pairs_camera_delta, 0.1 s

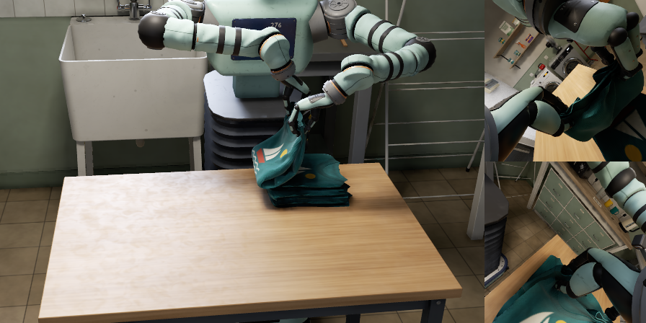R 132 -129 1871, -19 88 44, 97 11 19, 2, tips 12 32 104, 15 47 105, 3 47 105. L 148 -75 1767, -18 88 43, 98 11 19, 1, tips 13 -35 103, 17 -48 105, 3 -49 104. Base. Camera 941, 2 -89 -46

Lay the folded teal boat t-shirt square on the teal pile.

R: position x=+13 y=+8 z=+6 rotation rx=-0.3 ry=-0.7 rz=+1.4 grip=-2 thumb thumb_x=+3 thumb_y=+19 thumb_z=-9 index index_x=+1 index_y=-13 index_z=-6 middle middle_x=+1 middle_y=-6 middle_z=-3 | L: position x=+12 y=+8 z=+6 rotation rx=-0.3 ry=-0.7 rz=+1.4 grip=-1 thumb thumb_x=+3 thumb_y=-16 thumb_z=-7 index index_x=+0 index_y=+13 index_z=-5 middle middle_x=+1 middle_y=+4 middle_z=-2
